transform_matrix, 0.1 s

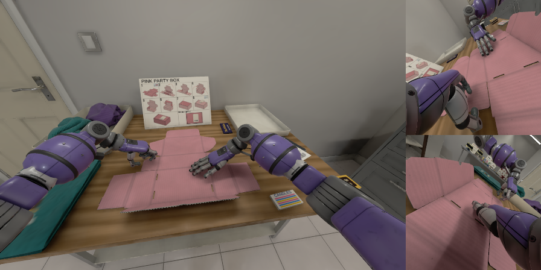R 560 -117 -19, 3 7 -100, -4 100 7, 31, tips 56 104 74, 26 143 96, 4 155 100, -17 145 97. L 631 185 13, 2 -7 -100, -31 95 -7, 22, tips 16 -22 106, 17 -73 108, 6 -43 75, -10 -40 66. Base. Camera 188 -12 463, 80 -11 -58, -13 -99 0
right matrix: -0.999 -0.036 0.027 0.560 -0.034 0.997 0.066 -0.117 -0.029 0.065 -0.997 -0.019; gripper: 0.031; thumb: 0.056 0.104 0.074; index: 0.026 0.143 0.096; middle: 0.004 0.155 0.100; ring: -0.017 0.145 0.097
left matrix: -0.949 -0.314 0.025 0.631 -0.315 0.947 -0.065 0.185 -0.003 -0.070 -0.998 0.013; gripper: 0.022; thumb: 0.016 -0.022 0.106; index: 0.017 -0.073 0.108; middle: 0.006 -0.043 0.075; ring: -0.010 -0.040 0.066
base: 0.000 0.000 0.000

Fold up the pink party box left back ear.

right matrix: -1.000 0.001 0.003 0.562 0.000 1.000 -0.030 -0.123 -0.003 -0.030 -1.000 -0.034; gripper: 0.016; index: 0.027 0.142 0.098; middle: -0.008 0.124 0.123; ring: -0.018 0.145 0.097
left matrix: -0.951 -0.309 0.023 0.628 -0.310 0.949 -0.066 0.187 -0.002 -0.070 -0.998 0.000; middle: 0.006 -0.044 0.075; ring: -0.010 -0.041 0.066
